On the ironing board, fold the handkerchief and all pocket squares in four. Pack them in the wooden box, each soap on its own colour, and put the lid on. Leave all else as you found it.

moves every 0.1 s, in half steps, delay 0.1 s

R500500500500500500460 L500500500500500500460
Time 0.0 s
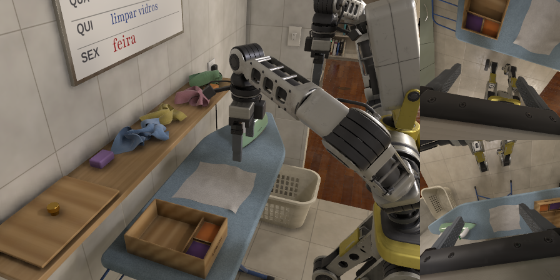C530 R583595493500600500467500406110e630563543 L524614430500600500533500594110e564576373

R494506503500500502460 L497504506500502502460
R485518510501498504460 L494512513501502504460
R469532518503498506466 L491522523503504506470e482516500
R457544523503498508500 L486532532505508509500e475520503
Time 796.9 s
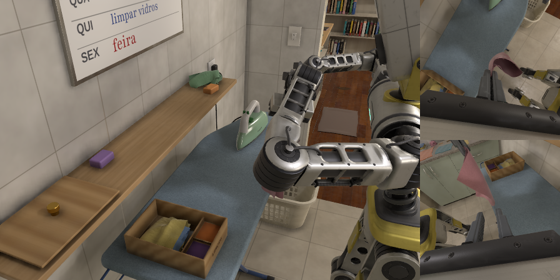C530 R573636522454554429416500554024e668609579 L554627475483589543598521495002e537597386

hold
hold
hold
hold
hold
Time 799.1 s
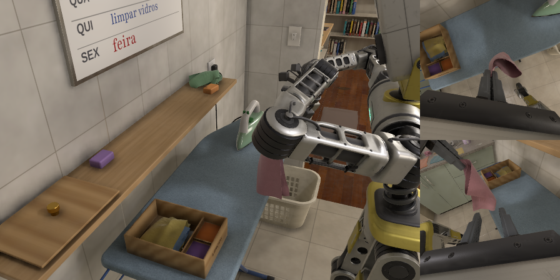C530 R566633512447550431421500561036e661606581 L553627472459589523578521559002e537586398

R488496480500504502500e484486502 L500500498500472500500
R488496480500504502500 L499500496500472500500e510470517
R486496480498504502500 L499500496500472500500e515462512
R487496478498506500500 L499498496500472500500
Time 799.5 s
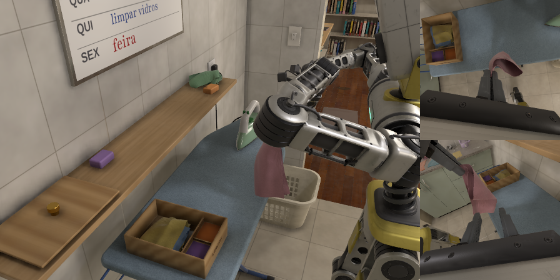C530 R564633508445549432422499563036e657604582 L553627471455588514564521574002e538582403

R487494478498506500500e476482501 L500498498500472498500e514468516
R487496478498504502500 L501500496500470498500e518462515
R487494478498504502500 L501500496500472500500
R487496476498506502500 L501500496500472500500
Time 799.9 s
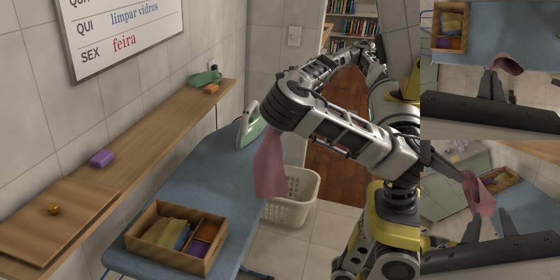C530 R561632503442547434425500566036e651601582 L553627471454589504546520586002e542575406

R485496476498506502500 L501500496500474500500e514476516
R487494478498504502500 L498500498500476500500e521466513
R490496485 L500498498500480500500
R493498489500502500500 L500500498500486500500
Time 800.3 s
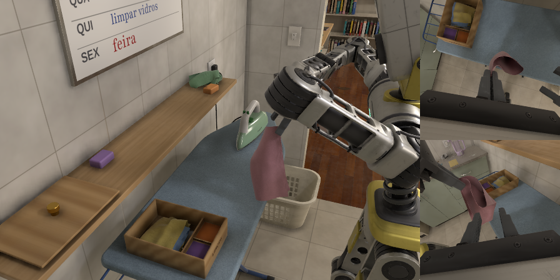C530 R558631498439546435427500568036e645598582 L553627470454589496531521593002e544570409

hold
hold
hold
hold
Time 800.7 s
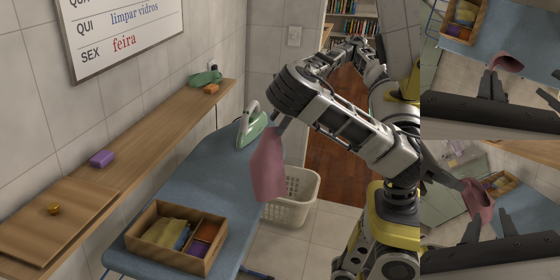C530 R557630497439546436428500569036e643597582 L553627470454589493525521595002e545569410

hold
hold
hold
hold
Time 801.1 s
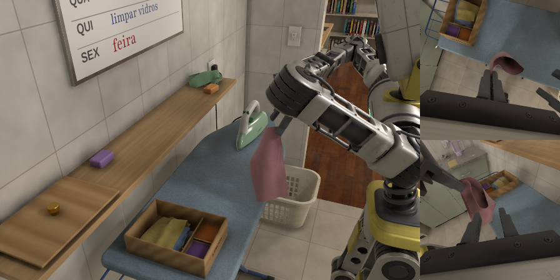C530 R557630497439546436428500569036e643597582 L553627470454589493525521595002e545569410

hold
hold
hold
hold
hold
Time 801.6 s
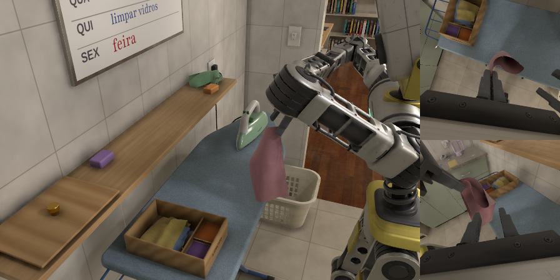C530 R557630497439546436428500569036e643597582 L553627470454589493525521595002e545569410

hold
R500500498500500500508
R499502496
R495504489
R492506485
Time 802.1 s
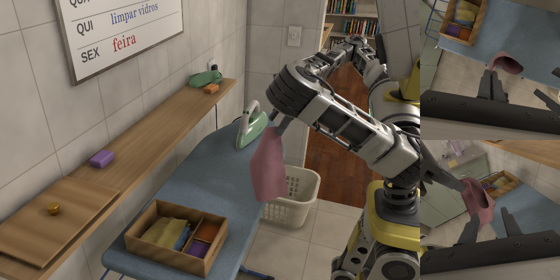C530 R557631496439546436428500569044e642597582 L553627470454589493525521595002e545569410

R491510479
R489510476
R487512474
R485512476e462502495
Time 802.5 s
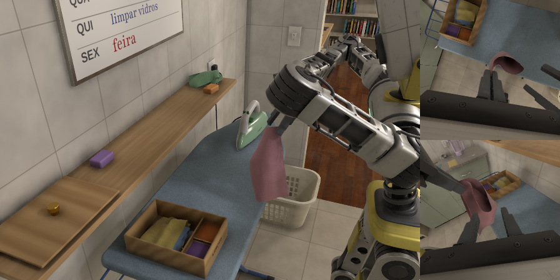C530 R554633492439546436428500569044e636595581 L553627470454589493525521595002e545569410

R485512478e463508493
R485514480e465514493
R486514482e469514494
R488510486e476510495
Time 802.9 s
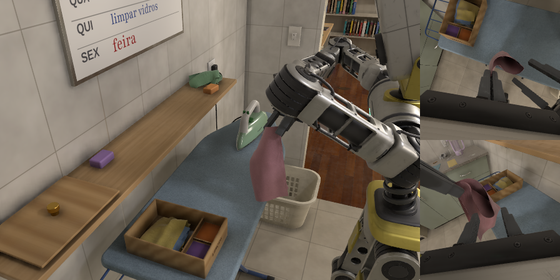C530 R551636487439546436428500569044e627597580 L553627470454589493525521595002e545569410

R491506491e484508496
R495502495e490504497
Re498500500
hold
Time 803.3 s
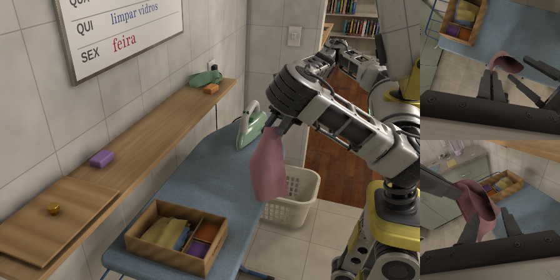C530 R549637485439546436428500569044e624599579 L553627470454589493525521595002e545569410

hold
hold
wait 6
R500500500500500500495
R500502500
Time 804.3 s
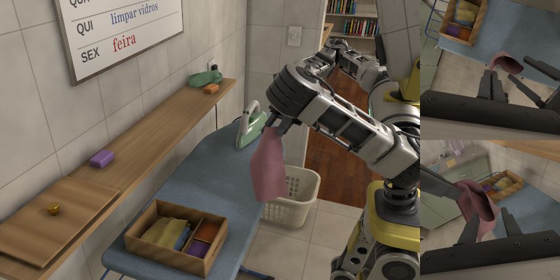C530 R549637485439546436428500569044e624599579 L553627470454589493525521595002e545569410

R502502498500500500495
R502502498
R502502500500500500495
R502502500
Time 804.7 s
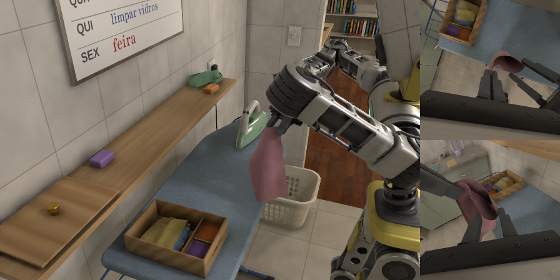C530 R550637485439546436428500569034e624599579 L553627470454589493525521595002e545569410

R502502498500500500495
hold
R500500500500500500495
hold
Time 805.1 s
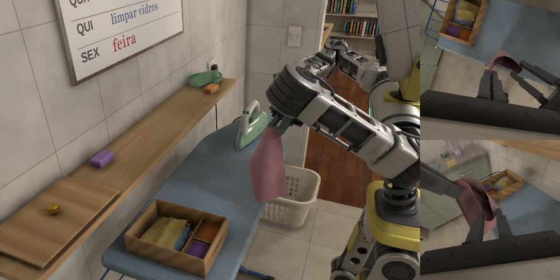C530 R550637485439546436428500569024e624600579 L553627470454589493525521595002e545569410

R498500500500500500495
hold
R500500500500500500496
hold
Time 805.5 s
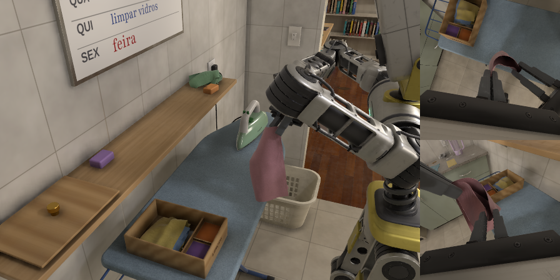C530 R550637485439546436428500569014e623600579 L553627470454589493525521595002e545569410

R500500500500500500497
hold
R500500500500500500497
hold
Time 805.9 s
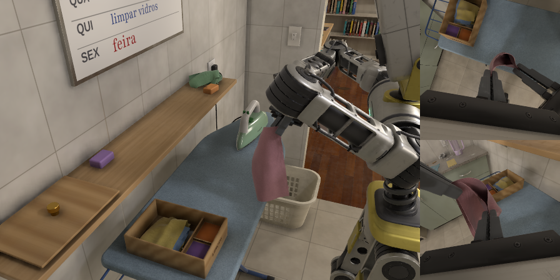C530 R550637485439546436428500569004e624600579 L553627470454589493525521595002e545569410

hold
hold
hold
R500500500500500500504
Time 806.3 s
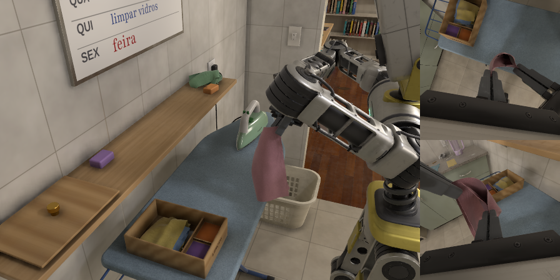C530 R550637485439546436428500569002e624600579 L553627470454589493525521595002e545569410

hold
hold
R502500500 L500500500500504500500
R502500502502498498500 L502500500500512500500
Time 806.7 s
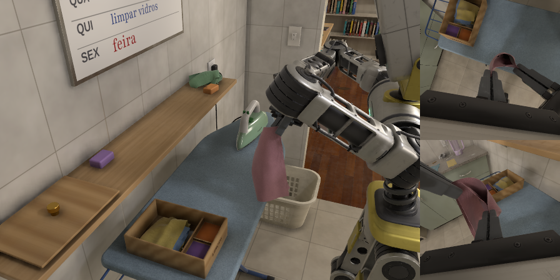C530 R550637485439546436428500569002e624600579 L553627470454589493525521595002e545569410

R503500504504498497500 L502500500500518500500
R505500505505496495500e503470496 L500500500500522500500
R506500503507496495500 L500502500500526500500
R505498505507496495500 L502502500500526500500
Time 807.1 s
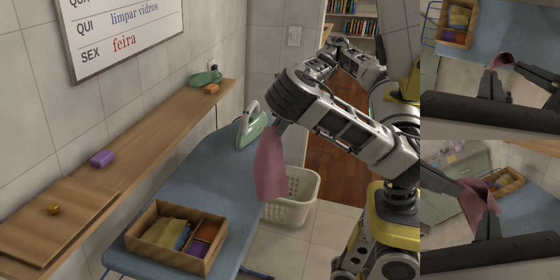C530 R551637486441549436426500567002e624596579 L553627470454589500539521590002e544570408

R505498505507496495500 L502502500500526500500
R507498505507496495500e501466492 L502502500500528500500
R507500505507496495500 L502502500500528500500
R507498505507496495500 L502502500500528500500
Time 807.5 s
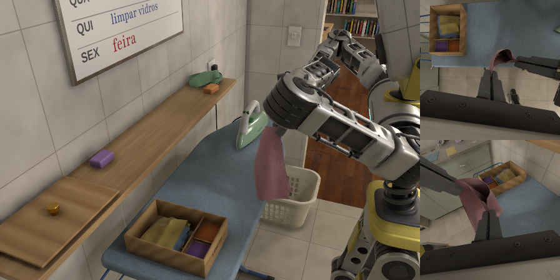C530 R552637487445555437424500565002e624590577 L553627470455589509557521580002e543572403

R507500505507494493500 L502502502500528500500
R507498505507494495500 L502502502500528500500
R507498505507494495500 L502502500500528500500
R507498505507496495500 L502502500500528500500e499510476
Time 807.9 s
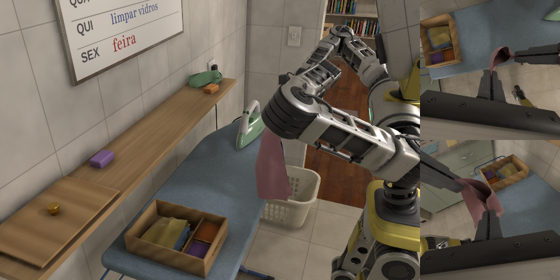C530 R554637488450560437422500562002e625586577 L554628470458589518572521566002e542575398

R507498505507494495500 L502502500500528500500
R509498505507494493500 L502502500500528500500
R511498506507494493500 L504504501500526500500
R512498504509494495500 L504504501500526502500
